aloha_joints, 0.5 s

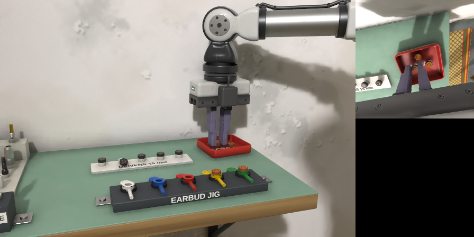R joints 58 99 -90 102 99 -88 55, 745 -59 26, 1 1 -100, -19 -98 -1, 14. Torso joints 515. Camera 224 342 240, 83 -49 -25, -51 -86 0
[1.012, 1.732, -1.565, 1.773, 1.728, -1.534, 0.956, 0.12, 0.515]

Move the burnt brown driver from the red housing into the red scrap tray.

[1.012, 1.725, -1.570, 1.777, 1.721, -1.530, 0.954, 0.21, 0.515]
